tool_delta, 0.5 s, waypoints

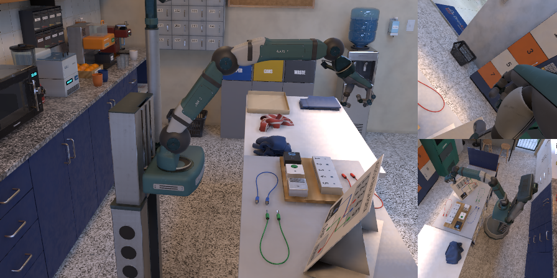R 529 449 1399, 1 100 -9, 100 0 8, 28, tips 16 16 108, 16 75 108, 6 44 74. Base. Camera 855, 0 38 93, 100 -1 0

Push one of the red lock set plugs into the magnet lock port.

R578533591496492477490t500507498i500493499m500499500 B500500500
